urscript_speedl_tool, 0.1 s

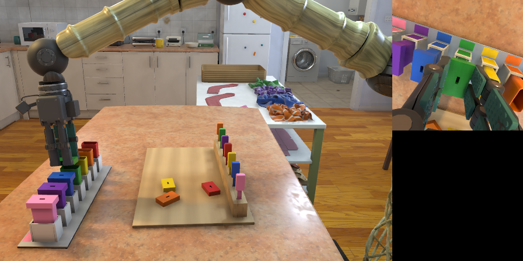R -313 336 749, 8 99 -13, 1 13 99, 30. Base. Camera 454, 0 34 94, 100 -1 0

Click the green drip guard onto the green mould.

speedl(in_tool([-0.020, 0.006, 0.022, 0.09, -0.06, 0.00]), a=5)
rq_move(255)
set_base([0.000, 0.000, 0.00])
